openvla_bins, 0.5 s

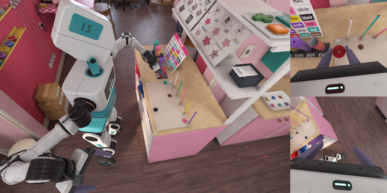R -186 314 615, 40 43 81, -42 87 -25, 128. L 152 -199 1251, 52 39 76, 27 77 -58, 55. Base. Camera 1878, 4 -60 -80

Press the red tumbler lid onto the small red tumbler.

128 128 128 128 128 128 255 125 76 134 129 124 125 90 128 128 128
